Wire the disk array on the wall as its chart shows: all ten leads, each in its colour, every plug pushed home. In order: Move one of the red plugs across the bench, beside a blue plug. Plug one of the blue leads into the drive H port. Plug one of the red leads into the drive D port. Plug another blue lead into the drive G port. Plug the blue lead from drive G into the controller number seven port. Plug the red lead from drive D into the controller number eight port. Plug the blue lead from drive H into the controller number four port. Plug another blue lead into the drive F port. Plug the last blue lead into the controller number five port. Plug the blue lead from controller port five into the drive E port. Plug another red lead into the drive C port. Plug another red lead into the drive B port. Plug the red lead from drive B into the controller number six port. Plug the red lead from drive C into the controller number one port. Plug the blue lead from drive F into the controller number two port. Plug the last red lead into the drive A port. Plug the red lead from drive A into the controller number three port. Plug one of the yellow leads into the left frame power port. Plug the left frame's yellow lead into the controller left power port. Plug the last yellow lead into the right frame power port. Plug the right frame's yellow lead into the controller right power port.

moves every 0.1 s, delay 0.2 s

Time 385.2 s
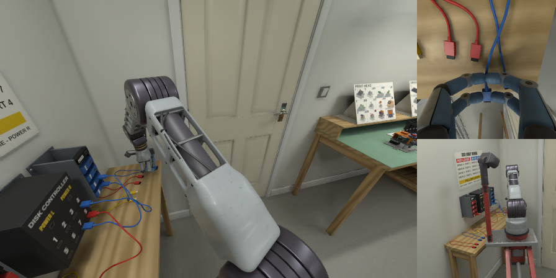C530 R422638407509600501483500599000t519493630i518506630m482514630r482486630e467523345

R504478503500495500500
R505468504500493500500
R507455507500491500500
R508447508500489499500m500474481r500526481
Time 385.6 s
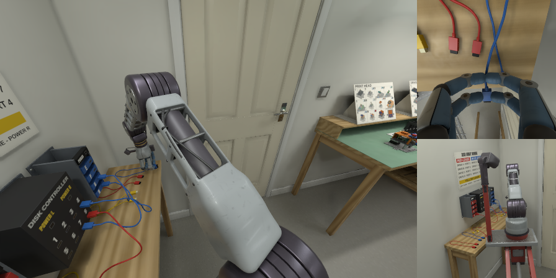C530 R424628408509600502475500597000t519493631i518506630m482514630r482486630e469519343

R508442509500488499500
R508440508500487499500
R507440506501485498500
R506440504502482497500
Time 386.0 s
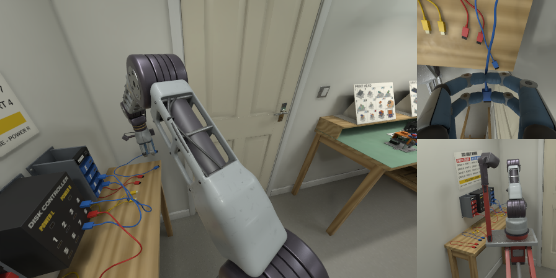C530 R427607411509599504460500592000t519493631i518505630m482514630r482486630e475509339

R504440501502480496500t500517486i500474478
R503441499503478495500
R502441498504476495500
R502441497505475495500
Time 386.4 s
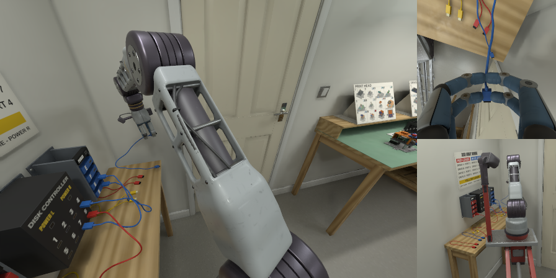C530 R429582412512599510436500577000t519493630i518505630m482514630r482486630e479501333

R503441497505475496500
R502441497506475496500
R501442498506474496500
R499445498507473497500
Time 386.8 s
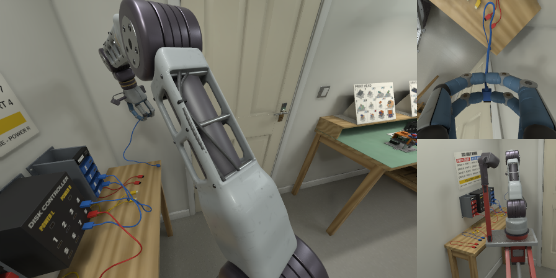C530 R430557411512597522413499549000t519493630i518505630m482514630r482486630e483493325

R494451501507470498500
R489456502508466499500
R481465504508462500500
R476471505508458501500
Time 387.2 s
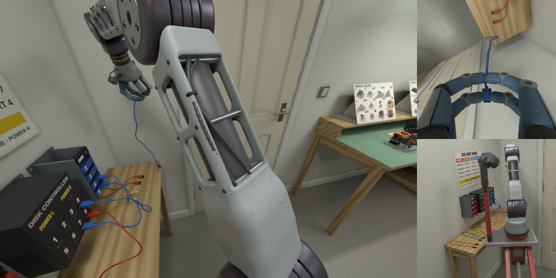C530 R428536412502593535400500508000t519493630i518505630m482514630r482486630e488487318

R470481508508457502500
R468486509508457503500
R465492509507458505500
R464499509506459506500
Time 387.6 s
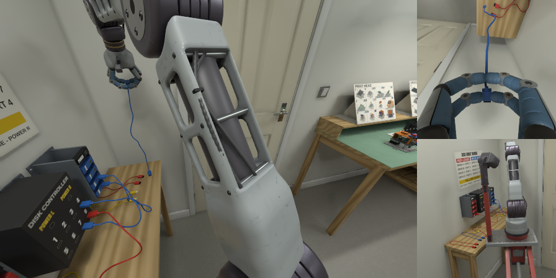C530 R415527415477589540413500450000t519493630i518505630m482514630r482486630e489486318

R465503508505462506500
R467505508504466506500
R472506507503472506500
R479507506502478505500
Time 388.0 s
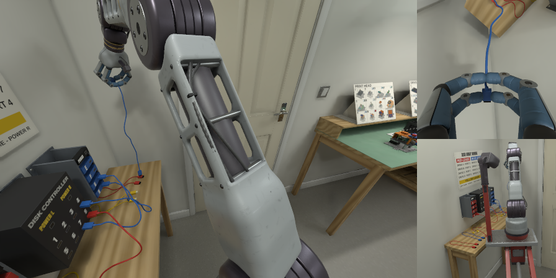C530 R400527418452584527451500413000t519493630i518505631m482514630r482486630e486492327

R486507503501486503500
R492507501500492502500
R498506498
R501509496
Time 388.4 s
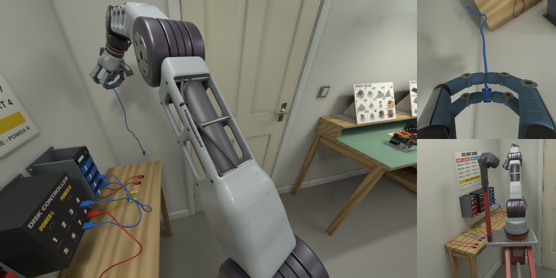C530 R394529419443581516472500404000t519493630i518505631m482514630r482486630e483499333

R502512489
R504516483
R507520475
R509524469
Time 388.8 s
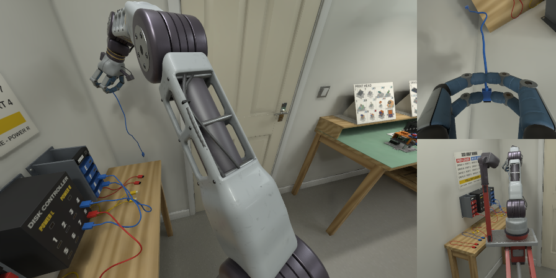C530 R395535414443580516473500404000t519493630i518505631m482514630r482486630e485494329

R511525465500500499500
R513527465500499498500
R517527468499497496500
R521527473498496494500
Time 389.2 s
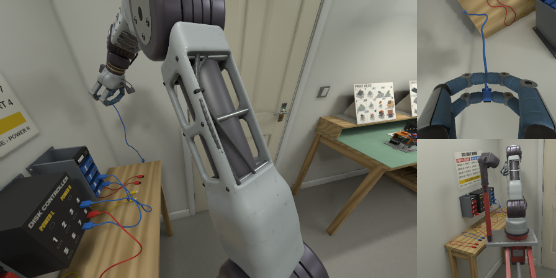C530 R398545401443581516473500404000t519493630i518505631m482514630r482486630e492485317

R526527479498494491500
R530527483498492488500
R533527487497491486500
R534527488497490486500t499516488
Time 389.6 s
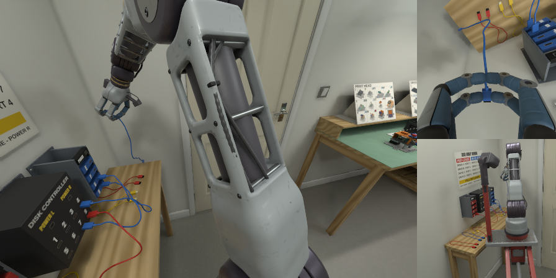C530 R409556392452587509482500402000t519493630i518505631m482514630r482486630e496481312

R535527489498490486500
R534526488499490486500
R532526487500490486500
R529526484500490487500
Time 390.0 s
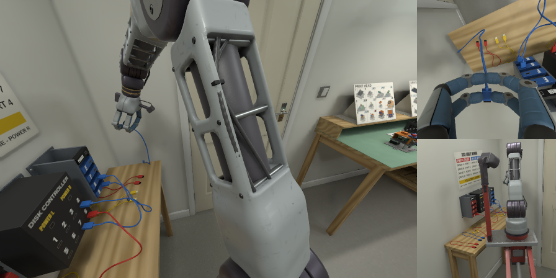C530 R424568386469595501495500400000t518494630i518505630m482514630r482486630e497481312

R523524479501489489500
R516523474501489491500
R505521469501489493500t500517487
R495520466501490495500m500473481
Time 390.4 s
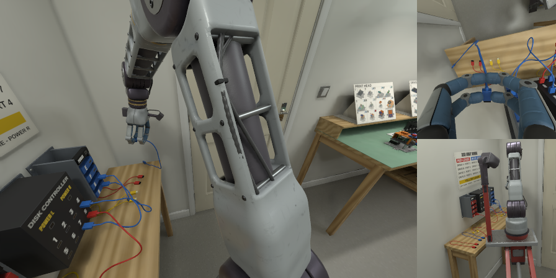C530 R434578378484599499511501401000t518493630i518505630m482514630r482486630e498480310

R483518465501492498500
R474517468500494499500r500527481
R466515473
R463512479
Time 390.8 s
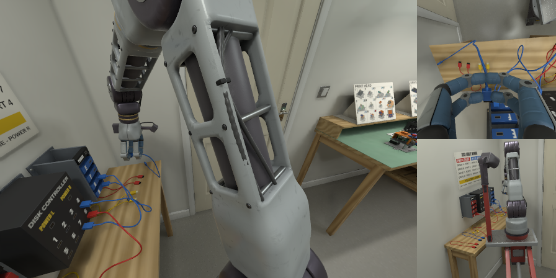C530 R428586364489599498523501403000t518493630i518505630m482514630r482486630e494479306

R467508485i500474478
R475506491
R486503495
hold
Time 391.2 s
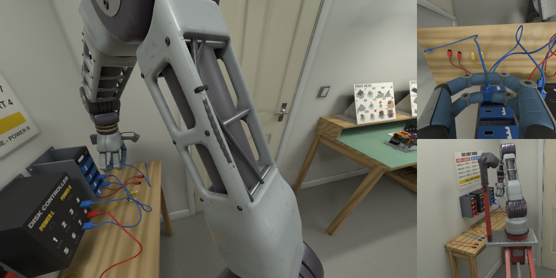C530 R414590357489599498523501403000t518493630i518505630m482514631r482487630e486482306

hold
hold
hold
hold
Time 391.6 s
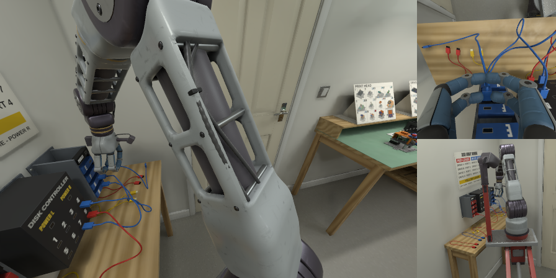C530 R414590357489599498523500403000t518493630i518505631m482514631r482487630e485483306

R501499501
hold
R500500501
hold
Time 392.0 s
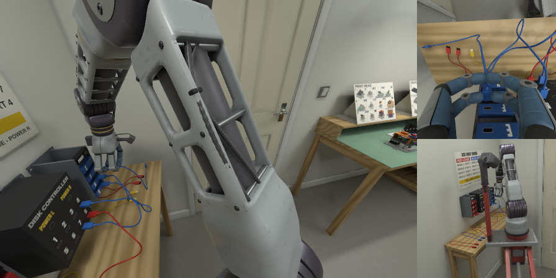C530 R414590357489599498523501403000t518493631i518505631m482514631r482487630e486483306

hold
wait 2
R497500499500499499500
R494501498501499499500
R495501498
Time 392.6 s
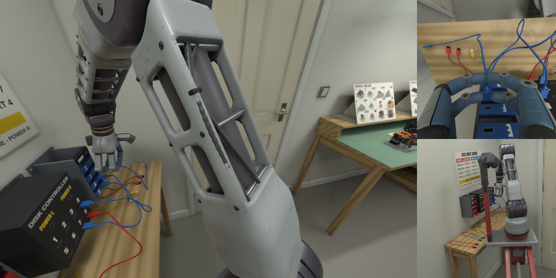C530 R414590357489599498523500403000t518493631i518505631m482514631r482487630e485483306

hold
hold
hold
hold
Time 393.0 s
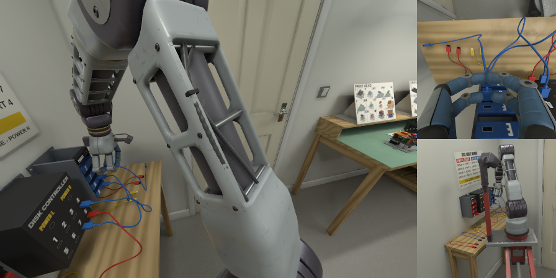C530 R412590357490599499524501403000t518493631i518505631m482514631r482487630e484483306

R498500500
R496500499
R495500498
R495500498
R494500498
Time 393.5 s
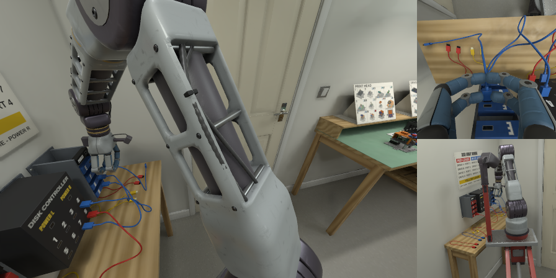C530 R411590356490599499524501403000t518493631i518505631m482514631r482487630e484484306

R495499499
R496499499
R496500500
R495500499
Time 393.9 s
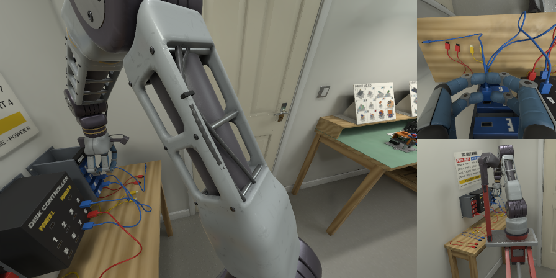C530 R409590356490599499524501403000t518493631i518505631m482514631r482487630e483484306

R495500499
R495500499
R494501498
R493501498
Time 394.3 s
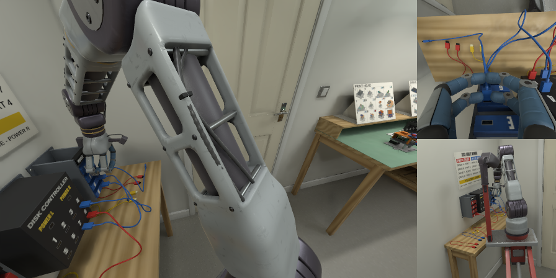C530 R408590355490599498524501403000t518493631i518505631m482514631r482487630e482484306

R492500498
R492501498t500518485
R494501498
hold
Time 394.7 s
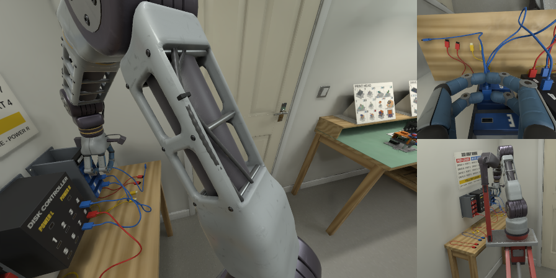C530 R407590355490599498524501403000t518493631i518505631m482514630r482486630e481485306

R497501499
R498501499
hold
hold
R500500500
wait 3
R500500500
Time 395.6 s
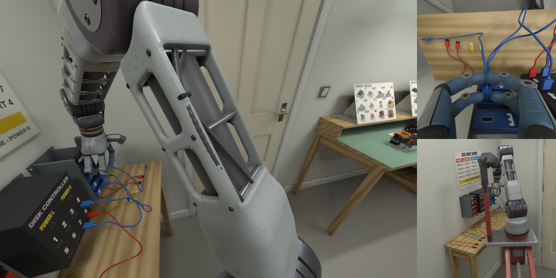C530 R407590355490599499524501403000t518493631i518505631m482514631r482487630e481485306

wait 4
Rt500513489i500479483m500477485r500523485
Rt500502495i500495493m500489494r500510494
Rt500491499i500509499m500501499r500498499
Rt500489500i500513500m500504500r500495500
Rt500490501i500513501m500505500
Rt500496501i500507501
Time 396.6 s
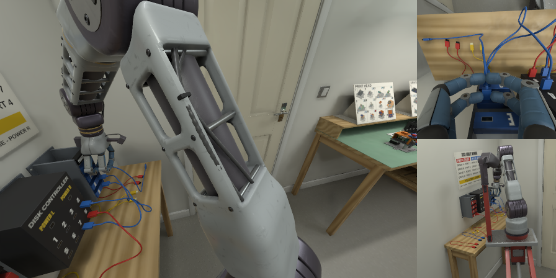C530 R407590355490599499524501403005t518488629i518509629m482514630r482486630e482485306

Ri500502500m500501500
hold
hold
hold
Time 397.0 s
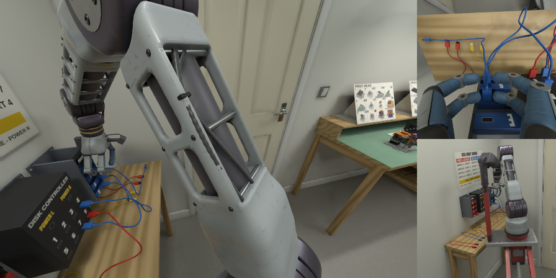C530 R407590355490599499524501403021t518481631i518518630m482518630r482482630e481485306

R500497500
R501493500
R503490501
R504489501
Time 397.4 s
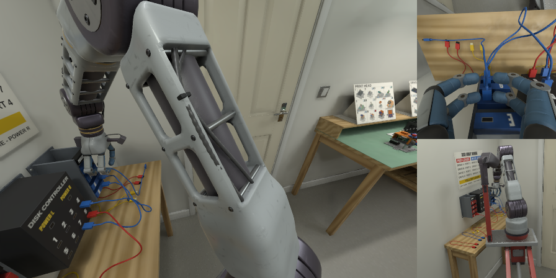C530 R407589355490599499524501403021t518482631i518518630m482518630r482482630e482484306

R504490501
R504493501
R503497501
hold
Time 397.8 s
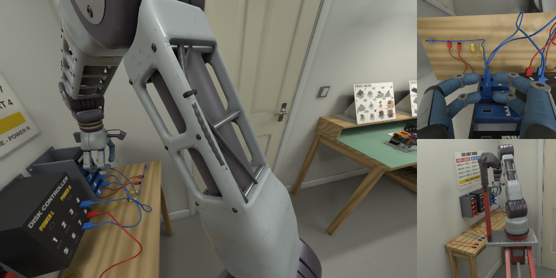C530 R408585356490599499524501403021t518482631i518518630m482518630r482482630e484483305

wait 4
R499500499
hold
hold
hold
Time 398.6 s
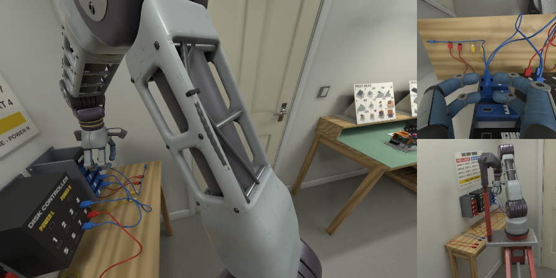C530 R409584356490599499524501403021t518482631i518518630m482518630r482482630e484483305

R506497502
R514493503499502500500
R528489505499507500500
R539488505499512499500
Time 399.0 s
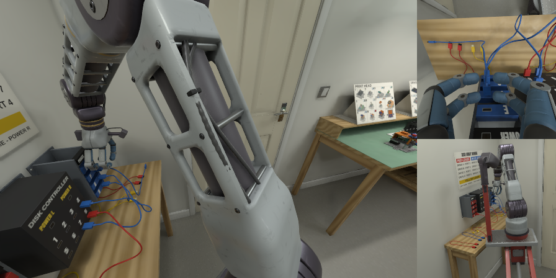C530 R413582356490599498522500402021t518482631i518518630m482518630r482482630e486482304

R546489504500518499500
R545491503500520499500
R535494502500517499500
R522496502500511499500
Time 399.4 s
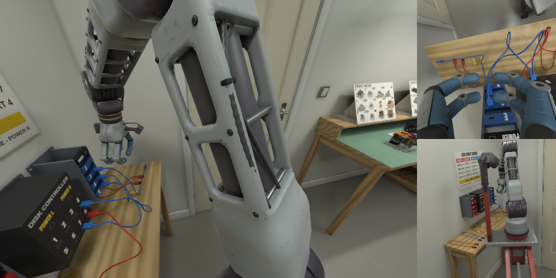C530 R429579358490599500501500400021t518482631i518518630m482518630r482482630e498476300

R510499500500506499500
R504499500
hold
hold
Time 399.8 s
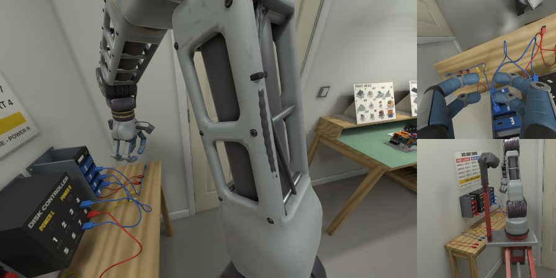C530 R435578358491600501490500401021t518482631i518518630m482518630r482482630e502475297

B500500501
B498496508
B494488520
B490479534
B485470547
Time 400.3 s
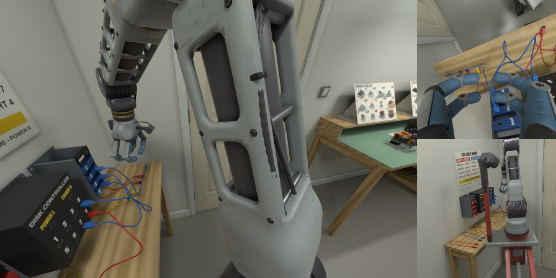C530 R435578358491600501490500401021t518482631i518518630m482518630r482482630e502475297

B480464559
B475459568
B472457574
B468456578
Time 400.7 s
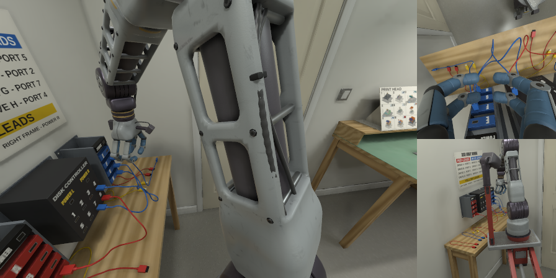C530 R435578358491600501490500401021t518482631i518518630m482518630r482482630e502475296

B465458579
B464461576
B465466571
B467472563
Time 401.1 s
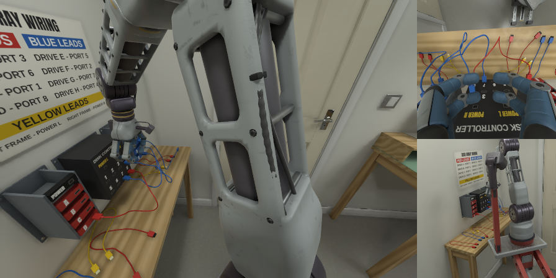C530 R435578358491600501490500401021t518482631i518518630m482518630r482482630e502475295

B472478553
B478484540
B485491526
B493496512
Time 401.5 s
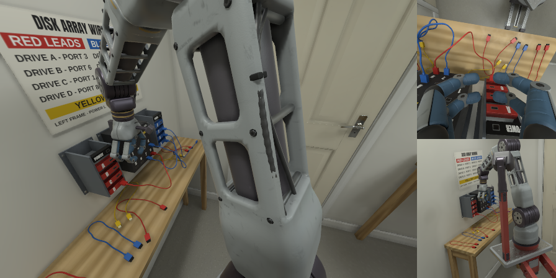C530 R435578358491600501490500401021t518482631i518518630m482518630r482482630e502475296

hold
hold
hold
hold
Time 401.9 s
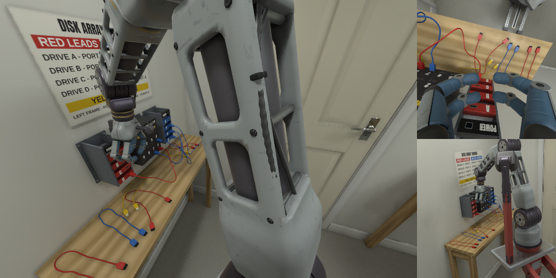C530 R435578358491600501490500401021t518482631i518518630m482518630r482482630e502475297

hold
R506499498
R512498495500502500500
R521497489500508500500
R528496484500515500500
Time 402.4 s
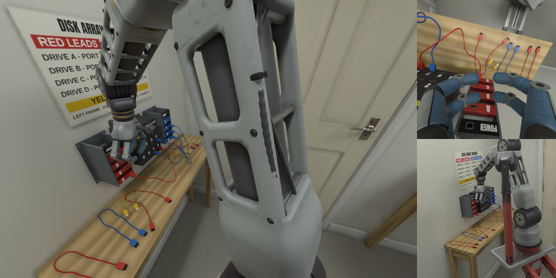C530 R436577358491600501490500401021t518482631i518518630m482518630r482482630e503474296

R532496478500526500500
R530498474500535500500
R526500470500542500500
R522502468499545499500
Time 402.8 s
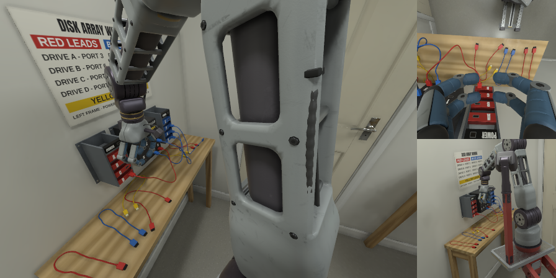C530 R447576350491600504463500407021t518482631i518518630m482518630r482482630e514471286

R517506468499546499500
R512510470499546500500
R505516473500546500500
R498523477500546500500
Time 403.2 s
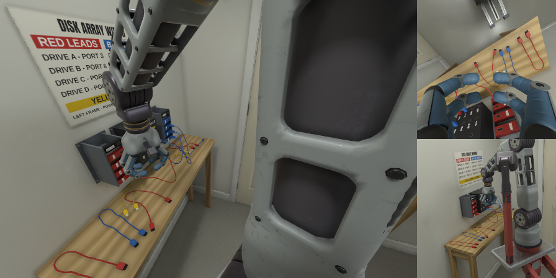C530 R456578338495600508415500448021t518482631i518518630m482518630r482482630e522469277

R492529481499546500500
R489532485499546500500
R488534487499547500500
R488534488500547500500
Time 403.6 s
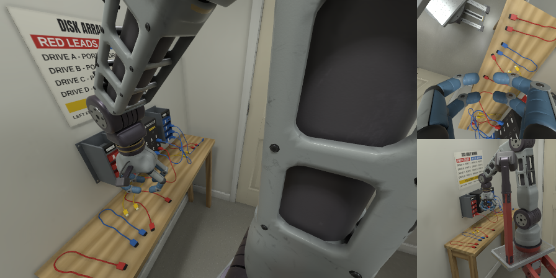C530 R455588328501600509401500510021t518482631i518518630m482518630r482482630e516470280

R489533489500546501500
R489533490500546501500
R490534491500546501500
R490534493500546501500
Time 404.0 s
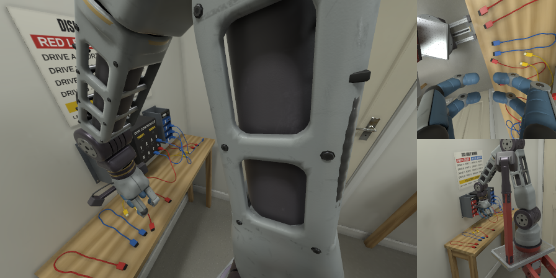C530 R450602324506600506428500569021t518482631i518518630m482518630r482482630e502473287

R491534494500546501500
R492534494500546501500
R493535493500545501500
R494535492500542501500
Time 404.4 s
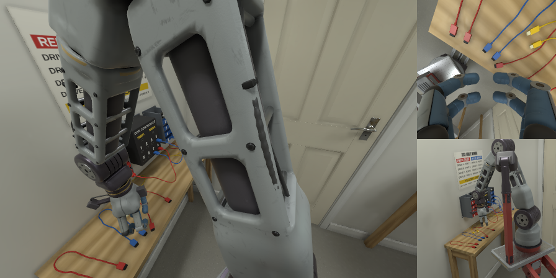C530 R446616320509600502486500599021t518482631i518518630m482518630r482482630e489478294

R494534491500534501500
R494531491500525501500
R495523492500514500500
R496515494500506500500
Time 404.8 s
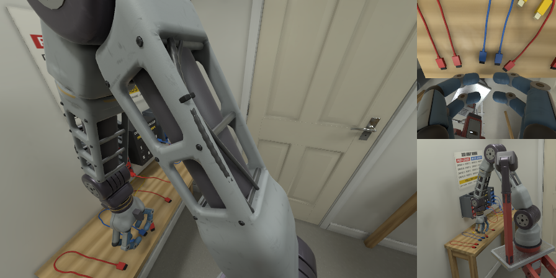C530 R443630317507600497539500592021t518482631i518518630m482518630r482482630e477485299

R498507496
R499503499
R500500500
hold
